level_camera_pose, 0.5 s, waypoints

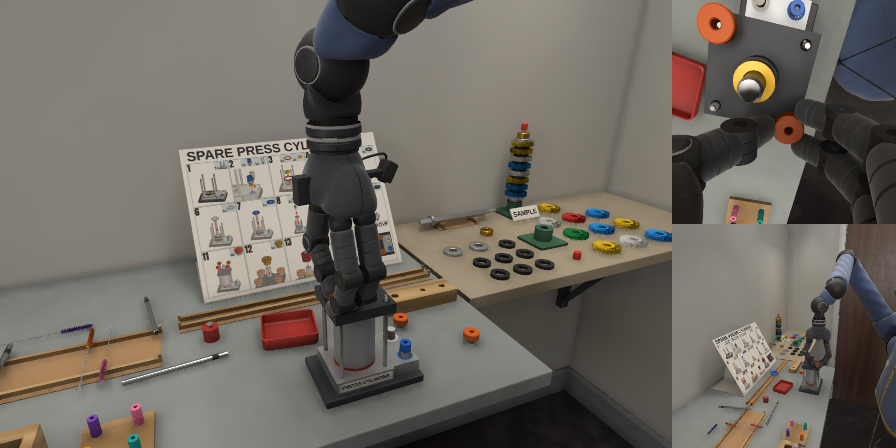R -4 274 472, 0 100 -1, 49 -1 -87, 13, tips 0 -18 175, 15 18 178, -15 17 178. Base. Camera 1234, -1 36 93, 100 2 0
R499568368500600499549499413013t500500500i500500500m500500500 B500500500

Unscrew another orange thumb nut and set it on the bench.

R499568367501600500598499481000t500514494i500486495m500486495
